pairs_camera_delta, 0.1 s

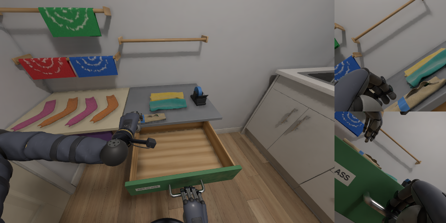R 67 337 454, -10 2 99, -7 -100 1, 1, tips 15 41 124, 21 58 125, 4 56 126, -13 62 122, -28 61 110. L -129 57 532, 6 22 97, 6 97 -22, 24, tips 15 -27 125, 21 -66 125, 4 -66 125, -12 -66 122, -27 -68 109. Base. Head 0 39. Camera 1257, 0 -78 -63

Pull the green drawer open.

R: position x=+0 y=+0 z=+0 rotation rx=+0.0 ry=-0.1 rz=+0.1 grip=+5 thumb thumb_x=+1 thumb_y=-2 thumb_z=-1 index index_x=+0 index_y=+4 index_z=+0 middle middle_x=+0 middle_y=+4 middle_z=-1 ring ring_x=+0 ring_y=+5 ring_z=+0 little little_x=+1 little_y=+4 little_z=+0 | L: position x=+0 y=+0 z=+0 thumb thumb_x=+0 thumb_y=+1 thumb_z=+0 index index_x=+0 index_y=+0 index_z=+0 middle middle_x=+0 middle_y=+0 middle_z=+0 little little_x=+0 little_y=+0 little_z=+0 | base forward=+0 left=+0 turn_left=+0.0
